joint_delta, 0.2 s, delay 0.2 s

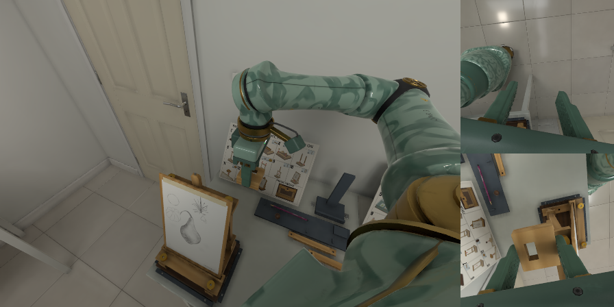R joints 86 66 -75 135 137 -122 81, 318 -263 429, 0 -1 -100, -50 86 0, 49. L joints 51 80 -49 118 122 -114 -7, 354 401 368, -1 0 -100, 98 18 -1, 54. Torso joints 473. Base. Head -35 42. Camera 97 -48 767, 61 -43 -67, -57 -82 0

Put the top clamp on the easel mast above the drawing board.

R628329467379605456593490 L500500500500500501499500 B500500500 E500500
